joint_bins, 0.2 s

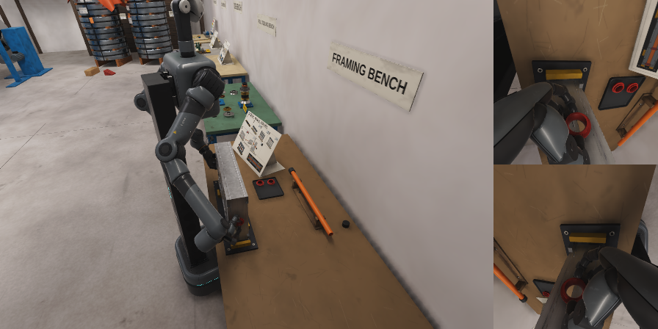R joints -49 15 41 75 104 -87 60, 41 -452 152, 84 55 5, -1 10 -99, 24, tips 18 18 108, 26 72 109, 6 45 64, -14 42 57. L joints -49 26 -43 115 54 -24 105, 157 -23 153, 45 -89 4, 7 8 99, 23, tips 18 -19 108, 26 -73 109, 6 -44 67, -13 -41 59. Torso joints 879. Base. Camera -252 -1154 984, 36 74 -57, 89 -46 -3

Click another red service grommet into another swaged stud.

127 127 128 129 128 128 128 22 128 128 128 128 128 128 128 128 128 128 128 128 128 129 128 128 129 129 127 22 127 127 128 128 129 128 128 128 127 128 127 128 128 128 128 128
